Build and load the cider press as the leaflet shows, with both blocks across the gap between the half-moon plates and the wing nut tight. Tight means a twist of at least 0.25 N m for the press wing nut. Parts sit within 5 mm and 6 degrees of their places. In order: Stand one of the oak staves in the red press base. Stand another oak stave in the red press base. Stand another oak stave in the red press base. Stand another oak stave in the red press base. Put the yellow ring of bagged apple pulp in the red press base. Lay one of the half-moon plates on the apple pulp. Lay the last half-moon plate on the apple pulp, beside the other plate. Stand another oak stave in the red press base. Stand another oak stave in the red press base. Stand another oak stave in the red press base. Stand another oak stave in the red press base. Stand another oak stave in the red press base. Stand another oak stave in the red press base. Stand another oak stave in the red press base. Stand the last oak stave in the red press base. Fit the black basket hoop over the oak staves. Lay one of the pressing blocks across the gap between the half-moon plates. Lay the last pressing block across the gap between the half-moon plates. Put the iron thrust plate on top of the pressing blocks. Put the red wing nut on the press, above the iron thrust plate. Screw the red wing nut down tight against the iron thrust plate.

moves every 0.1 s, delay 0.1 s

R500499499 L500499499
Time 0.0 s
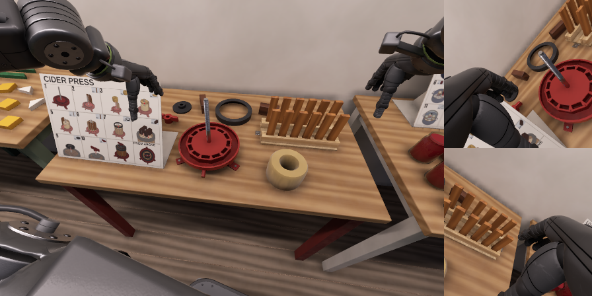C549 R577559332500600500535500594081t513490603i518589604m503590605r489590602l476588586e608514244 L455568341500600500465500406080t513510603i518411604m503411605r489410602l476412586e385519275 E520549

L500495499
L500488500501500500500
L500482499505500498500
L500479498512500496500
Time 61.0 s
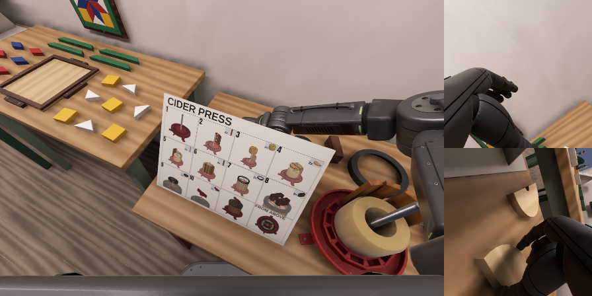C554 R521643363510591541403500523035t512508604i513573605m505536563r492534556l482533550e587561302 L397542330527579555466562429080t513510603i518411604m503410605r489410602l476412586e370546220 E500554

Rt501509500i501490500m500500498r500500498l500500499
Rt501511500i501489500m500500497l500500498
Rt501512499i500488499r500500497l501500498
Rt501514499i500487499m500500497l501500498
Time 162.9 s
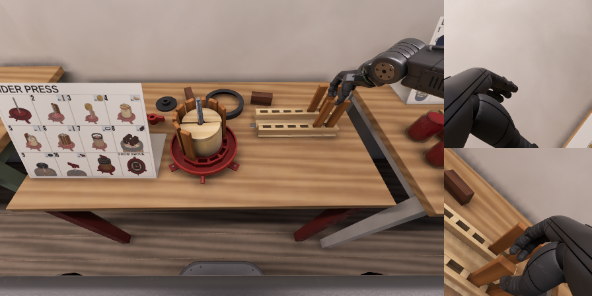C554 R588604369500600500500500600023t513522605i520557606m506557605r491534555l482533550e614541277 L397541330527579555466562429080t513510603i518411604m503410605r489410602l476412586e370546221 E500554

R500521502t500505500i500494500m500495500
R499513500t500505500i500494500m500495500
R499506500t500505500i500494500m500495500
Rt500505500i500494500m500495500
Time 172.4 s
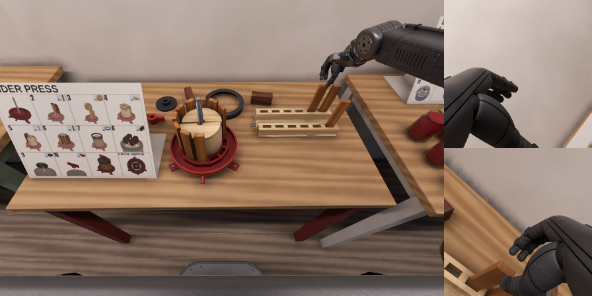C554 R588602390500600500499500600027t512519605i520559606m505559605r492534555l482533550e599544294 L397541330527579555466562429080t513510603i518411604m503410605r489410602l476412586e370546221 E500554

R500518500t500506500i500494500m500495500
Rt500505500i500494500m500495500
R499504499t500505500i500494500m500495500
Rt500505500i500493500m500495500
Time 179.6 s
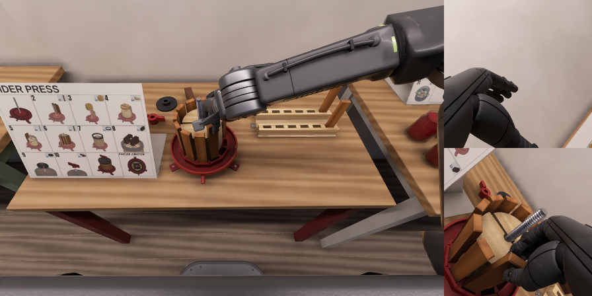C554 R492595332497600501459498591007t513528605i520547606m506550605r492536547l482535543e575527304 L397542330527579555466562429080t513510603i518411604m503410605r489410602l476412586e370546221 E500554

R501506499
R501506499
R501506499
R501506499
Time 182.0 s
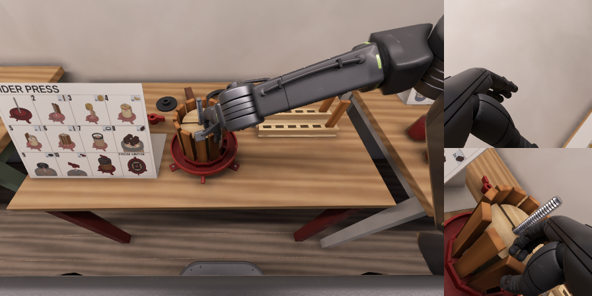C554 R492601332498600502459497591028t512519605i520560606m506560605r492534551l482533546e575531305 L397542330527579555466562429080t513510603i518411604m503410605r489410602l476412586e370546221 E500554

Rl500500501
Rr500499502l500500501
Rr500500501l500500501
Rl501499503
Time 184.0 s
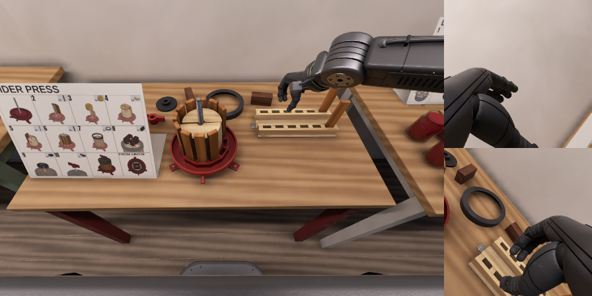C554 R550591353498600501480499598027t512519605i520559605m506559605r492534555l482532550e611532278 L397542330527579555466562429080t513510603i518411604m503410605r489410602l476412586e370546221 E500554

R586511530499511499500
R585514530499510499500e511518489
R583516529500510499500
R576517526500509498500
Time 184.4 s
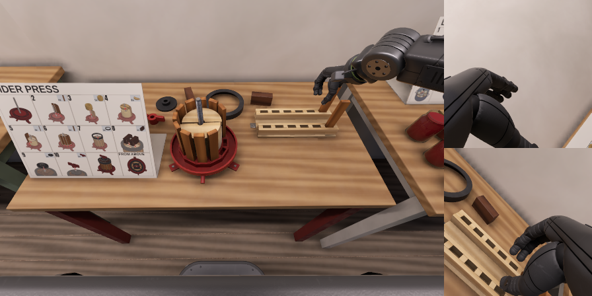C554 R578594363498600500492500600027t512519605i520559605m506559605r492534555l482532550e615537274 L397541330527579555466562429080t513510603i518411604m503410605r489410602l476412586e370546221 E500554

R565518522501507498500
R546520515
R527524509501502499500t501502499i500501500
R512526504t501506499i500497500m500495500
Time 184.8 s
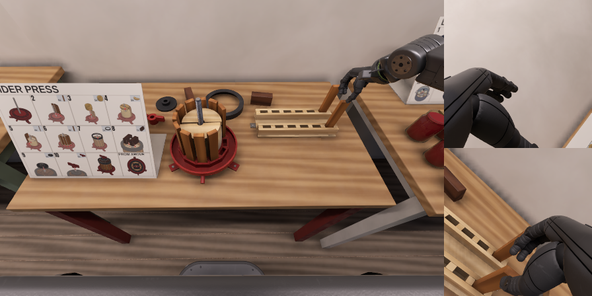C554 R599602370499600500499500600027t512520605i520559605m506559605r492534555l482532550e615542275 L397541330527579555466562429080t513510603i518411604m503410605r489410602l476412586e369546221 E500554

R504525502t500506500
R500519500t500504500m500495500
R500511499500501500500t500503500i500497500m500495500
Rt500504500i500497500m500495500
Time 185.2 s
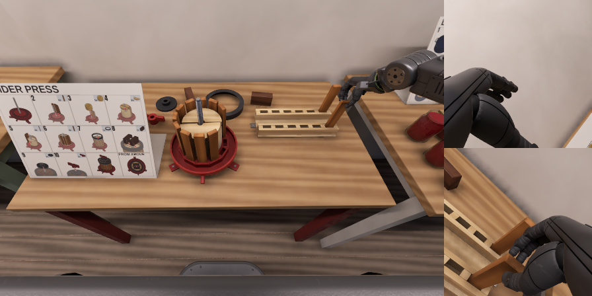C554 R600608370500600500499500600017t513525604i520556605m506553605r492534555l482532550e615545276 L397541330527579555466562429080t513510603i518411604m503410605r489410602l476412586e370546221 E500554

Rm500495500
Rt500504500i500497500m500495500
Rt500499500i500497501m499500500
Ri500497501
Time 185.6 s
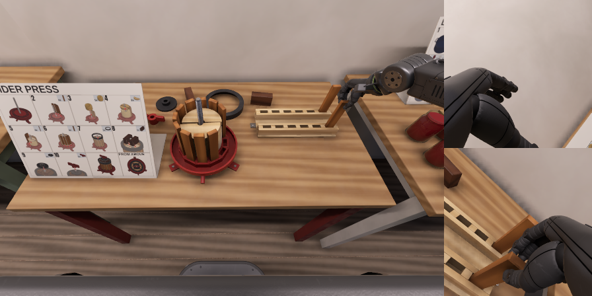C554 R600609370499600500500500600011t513527605i520552605m506549606r492534555l482532550e615545276 L397541330527579555466562429080t513510603i518411604m503410605r489410602l476412586e370546221 E500554

Ri500495500
Ri500494500
Ri500494500
R500497499t500505499i500498499m500498499
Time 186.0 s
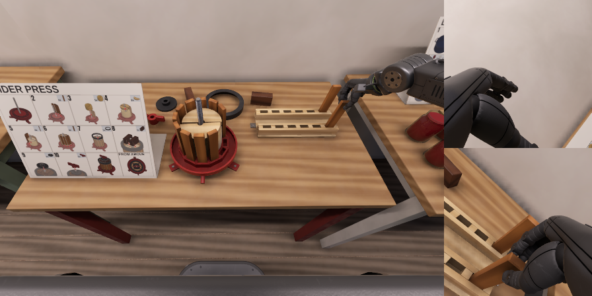C554 R600609370499600500500500600011t513525605i520548606m505550605r492534555l482532550e615545276 L397541330527579555466562429080t513510603i518411604m503410605r489410602l476412586e370546221 E500554

R500489499t501511497i499498498m500496498r500500499l500501499
R500479499t502515495i499496497m500494497r500500497l500500498e500491499
R499471499t502513496m500495498l501500498
R496468497500499500500t501511497i499493498l501500498
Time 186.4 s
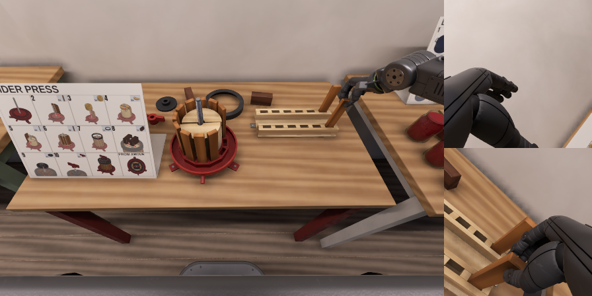C554 R600605370499600500500500600008t513528604i520549605m505549605r492534553l482533548e615542275 L397541330527579555466562429080t513510603i518411604m503410605r489410602l476412586e369546221 E500554

R485474492500497500500r500500498l501500498
R471481485500494500500m500494498r500500498l500500498
R453487477500488500500
R438489471500481500500r499500498l500500498e503493493
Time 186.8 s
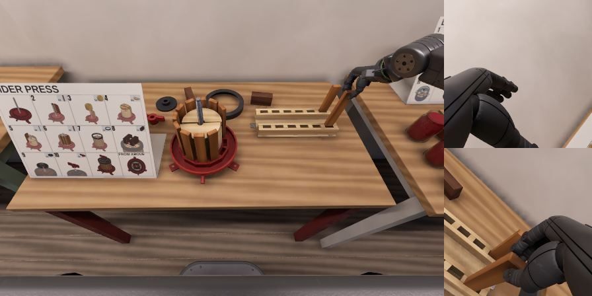C554 R592597367500600500494500600008t513528604i520548606m506548605r492534551l483533546e616540273 L397541330527579555466562429080t513510603i518411604m503410605r489410602l476412586e369546221 E500554

R428490466500476500500e501492496
R422490464499473500500r500500498l500501498
R420491464499473501500
R419492464499472501500
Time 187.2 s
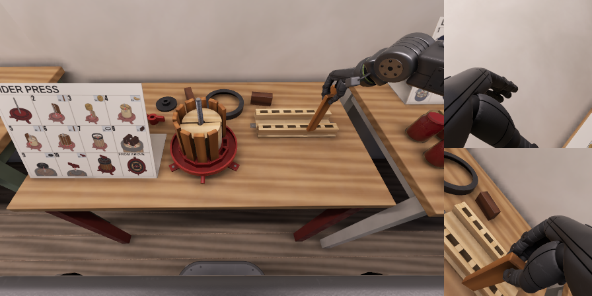C554 R571594358501600500470500595008t513528604i520548606m506548605r492534549l482533544e616538273 L397542330527579555466562429080t513510603i518411604m503410605r489410602l476412586e370546221 E500554

R418493465499472501500r500501499l500501499e487491518
R417494465500472501500e481488524
R417495467500472501500e476488529
R417496468499472501500e469487534
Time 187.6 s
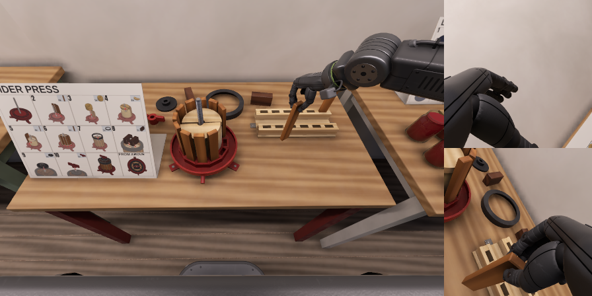C554 R540592346500600500439500579008t513528604i520548606m506548605r492535548l482535543e611534279 L397542330527579555466562429080t513510603i518411604m503410605r489410602l476412586e370546221 E500554

R416498470499472501500t502512496r499501499
R417500474499473501500
R424504480500477501500
R433507488500482501500e455499535
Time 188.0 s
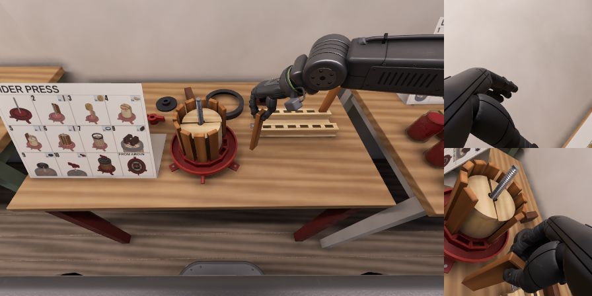C554 R517591338501600500420501560008t513528604i520548606m506548605r491535547l482535543e598532292 L397542330527579555466562429080t513510603i518411604m503410605r489410602l476412586e370546221 E500554

R449509497500489501500e461501528
R466510503e470503520
R481507504
hold
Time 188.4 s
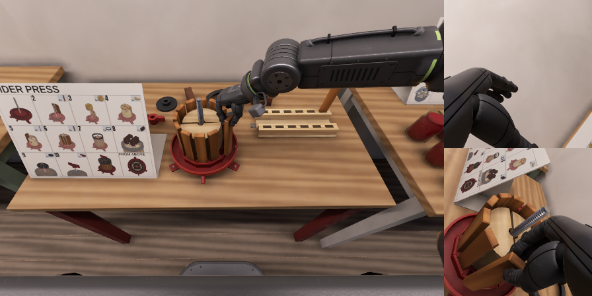C554 R501594337501600499413501550008t513528604i520548606m506548605r491535547l482535543e588532299 L397542330527579555466562429080t513510603i518411604m503410605r489410602l476412586e370546221 E500554

hold
hold
hold
hold
R500500501
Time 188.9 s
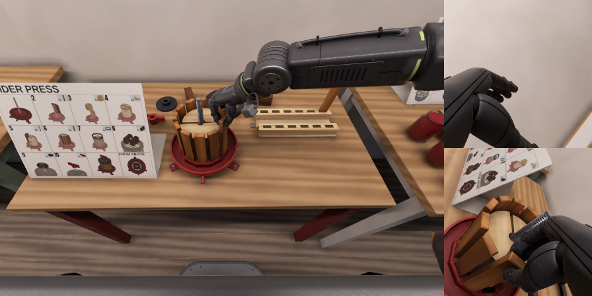C554 R499595338500600500413500550008t513528604i520548606m506548605r491535547l482535543e587532300 L397542330527579555466562429080t513510603i518411604m503410605r489410602l476412586e370546221 E500554

R500500502501500500500
R499500503502500500500
R499501503
R499502502
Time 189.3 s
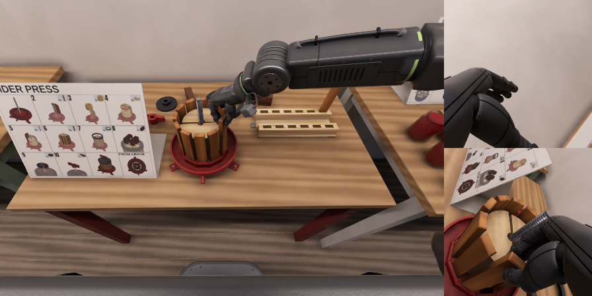C554 R499595339500600501413500550008t513528604i520548606m506548605r491535547l482535543e586532300 L397542330527579555466562429080t513510603i518411604m503410605r489410602l476412586e370546221 E500554

R500503500
R501504499
R501506499
R501506498501500501500
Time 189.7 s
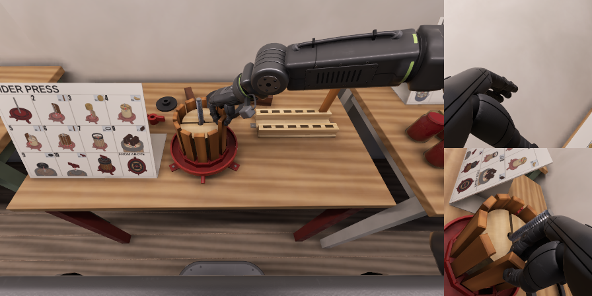C554 R498597339500600501413500550008t513528604i520548606m506548605r491535547l482535543e586533301 L397542330527579555466562429080t513510603i518411604m503410605r489410602l476412586e370546221 E500554

R501507498
R501506497
R501507497502500500500
R501506497
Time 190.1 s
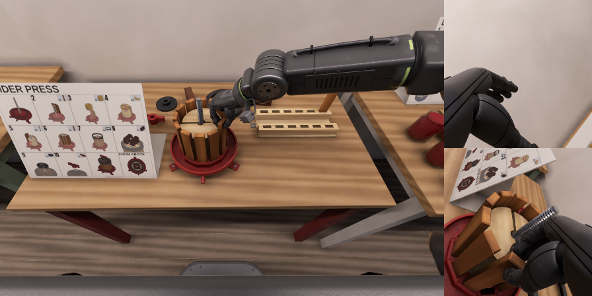C554 R498599339500600502413499550008t513528604i520548606m506548605r491535547l482535543e586534301 L397542330527579555466562429080t513510603i518411604m503410605r489410602l476412586e370546221 E500554

R501506497t501508498i499495498m499496498
R501506498t500502499i500499499m500499499
R501506498t500499500i500501500m500501500
R501504499t500499500i500501500m500502500
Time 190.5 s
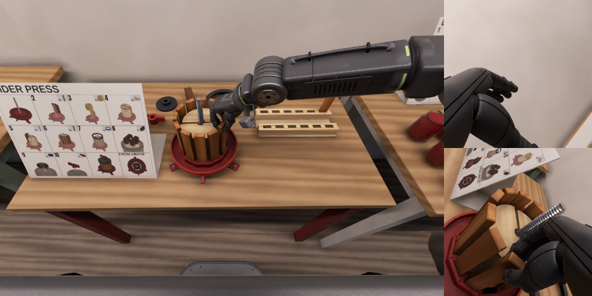C554 R498601338500600503413498550010t513526604i520549606m505550605r491535547l482535543e586535301 L397542330527579555466562429080t513510603i518411604m503410605r489410602l476412586e370546221 E500554

Rt500499500i500502500m500502500
Rt500498500i500503500m500502500
Rt500494500i500508500m500507500r500500501l500500501
Rt500493500i500509500m500509500r500499503l500499503
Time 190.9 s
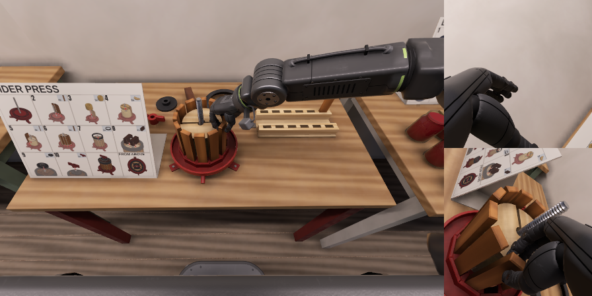C554 R498602339500600503413498550017t513524604i520553606m505553605r491535547l482535543e586536301 L397542330527579555466562429080t513510603i518411604m503410605r489410602l476412586e370546221 E500554

Rt500495500m500507500r501498504l501498503
Rr500499505l501499504
Rl500500503
Rr500499502l500500503
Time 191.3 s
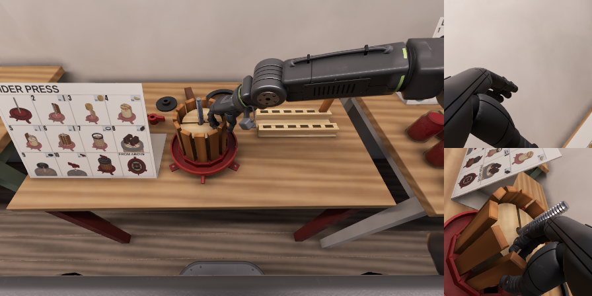C554 R498602339500600503413498550028t513519604i520560606m505560605r491534553l482533547e586536301 L397542330527579555466562429080t513510603i518411604m503410605r489410602l476412586e370546221 E500554

Rr500500502
hold
Rl500500501
R501496499r500500501
R501486499
R504478500t500501500i499499500m500499500e503486495
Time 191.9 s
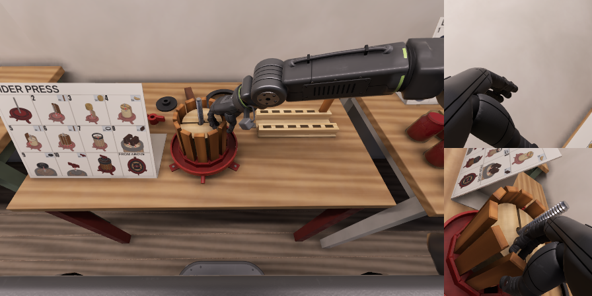C554 R498601338500600503413498550028t513519604i520560606m505560605r492534555l482533550e586535301 L397542330527579555466562429080t513510603i518411604m503410605r489410602l476412586e370546221 E500554

R510473503500501500500
R521474509500504500500
R538476519500509500500
R555480527500515500500
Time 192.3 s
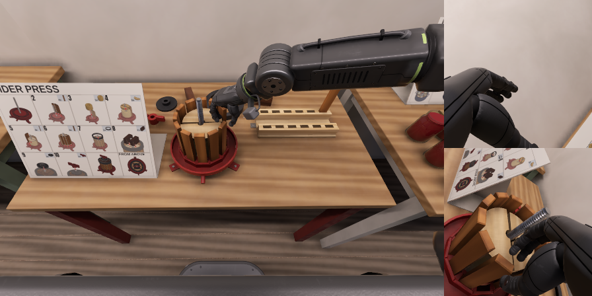C554 R504592341500600503415498553027t513520604i520559606m505559605r492534555l482533550e591531298 L397542330527579555466562429080t513510603i518411604m503410605r489410602l476412586e370546221 E500554

R569484534500520500500e534500475
R577488537499523500500e532501475
R580492539499525500500e528503477
R581496540499525500500e523504480
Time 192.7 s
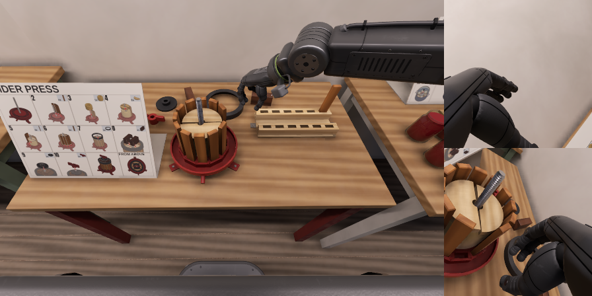C554 R527588353500600502431498572027t513520604i520559606m505559605r492534555l482533550e601532289 L397542330527579555466562429080t513510603i518411604m503410605r489410602l476412586e370546221 E500554

R581500540500526500500
R582503541500526500500
R582506541500526500500
R582510541499526500500
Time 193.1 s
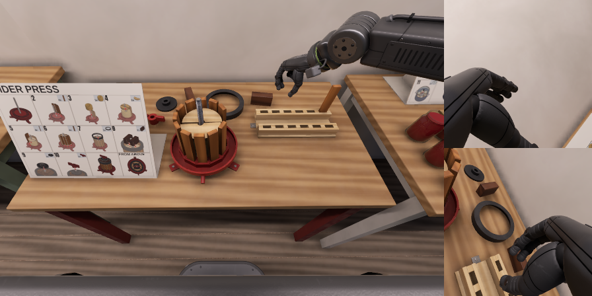C554 R550588365500600502451498587027t513520604i520559606m505559605r492534555l482533550e607535285 L397542330527579555466562429080t513510603i518411604m503410605r489410602l476412586e370546221 E500554

R581513540499526500500e499509504
R580516540500526499500
R579518539500526499500
R574520537501523499500
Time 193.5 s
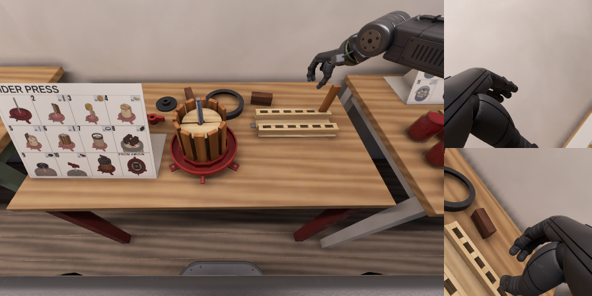C554 R577592378499600500478500598027t513520604i520559606m505559605r492534555l482533550e606538286 L397541330527579555466562429080t513510603i518411604m503410605r489410602l476412586e370546221 E500554

R565520532501518500500
R551522525501513499500
R532525515
R517528508t500504500i500495500m500496500
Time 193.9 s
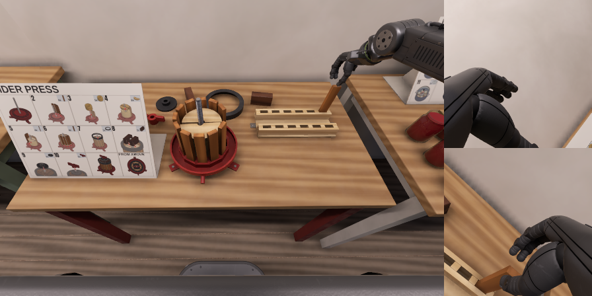C554 R597599389499600500498500600027t513520604i520559606m505559605r492534555l482533550e601545292 L397541330527579555466562429080t513510603i518411604m503410605r489410602l476412586e370546220 E500554

R506527503t500505500i500494500m500495500
R502523501i500494500m500495500e493510506
Rt500504500i500494500m500495500
Rt500504500i500494500m500495500
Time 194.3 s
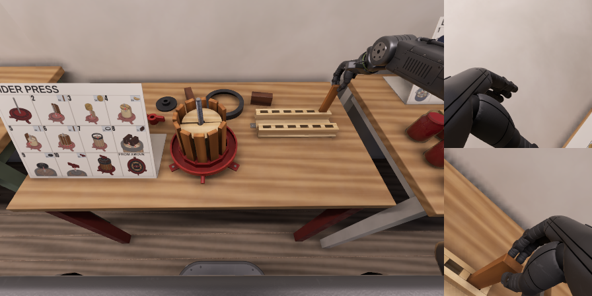C554 R600608390500600500499500600016t513524604i520552606m505554605r492534555l482533550e600549294 L397542330527579555466562429080t513510603i518411604m503410605r489410602l476412586e370546220 E500554

Rt500504500i500494500m500495500
R500500498t500505500i500493500m500495500
Rt499500500i500499499m500495500
Rt500504499i500496498m500499499
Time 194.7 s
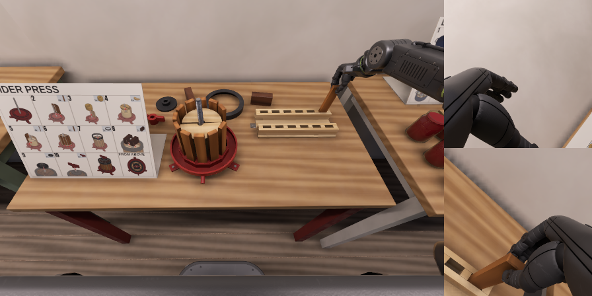C554 R600609390500600501500499600009t513526605i520547607m506548606r492534555l482533550e600549294 L397542330527579555466562429080t513510603i518411604m503410605r489410602l476412586e370546221 E500554

Rt501510497i499495497m500498498r500500499l501500499
Rt501515496i499493498m499497498r500500497l501500498
Rt501515495m499495498
Ri498492498r500500498l500500498
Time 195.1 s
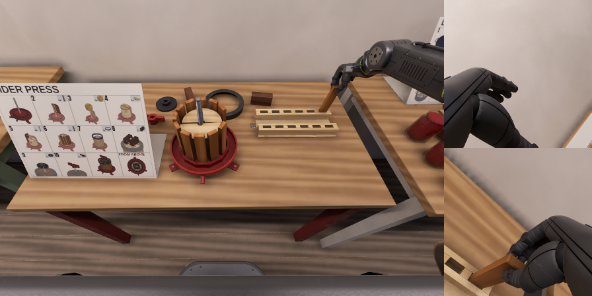C554 R600609390500600501499499600008t513527605i521547606m505548605r492534553l482533548e600549294 L397542330527579555466562429080t513510603i518411604m503410605r489410602l476412586e370546220 E500554

Rt502513496i498492497r500500498l500500498
R500496499m500494497r500500498
R500487499r500500498l501501498
R500478499
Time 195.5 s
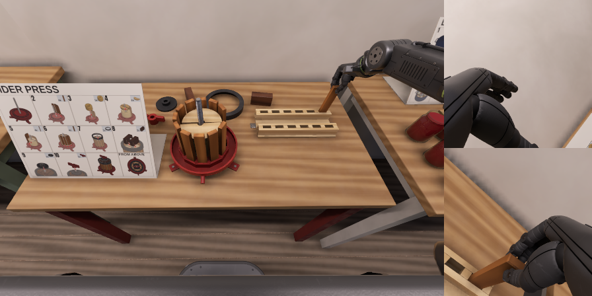C554 R600608390500600500499500600007t513527605i521547606m505548605r492533551l482533546e600549293 L397542330527579555466562429080t513510603i518411604m503410605r489410602l476412586e370546220 E500554

R500470498m500495498r500500498l500500498
R496469496500499500500
R486475491500497500500
R473483485500492500500
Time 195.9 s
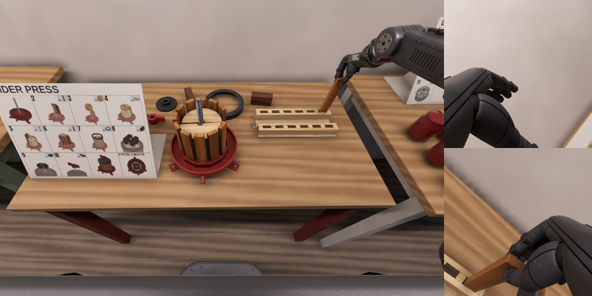C554 R598599389500600501498499600008t513527605i521547606m506548605r492533549l482533544e601544292 L397542330527579555466562429080t513510603i518411604m503410605r489410602l476412586e370546220 E500554

R458488477500484501500r500501499l500501499e513487486
R447489471500475501500
R439490467499469501500
R434490465499466500500
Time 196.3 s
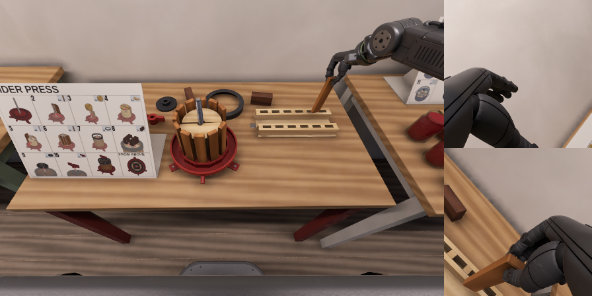C554 R583595382500600501476499597007t513527605i521547606m506548605r492534548l482534543e606541287 L397542330527579555466562429080t513510603i518411604m503410605r489410602l476412586e370546221 E500554

R432491465500464500500t503513495r500501499l500501499
R431491465500463501500e500500500
R432493464500463501500e496498504
R431493465499463501500
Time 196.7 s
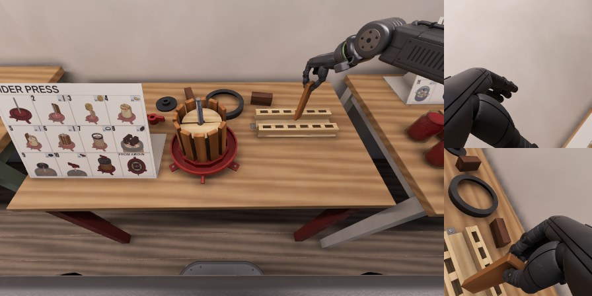C554 R558592369500600501435499576007t513527604i521547606m506548605r492535547l482535542e607540286 L397541330527579555466562429080t513510603i518411604m503410605r489410602l476412586e370546221 E500554

R431494465499463501500t502513496r499501500
R430494466499463501500
R430495467499464501500
R430497467500464501500e474505524
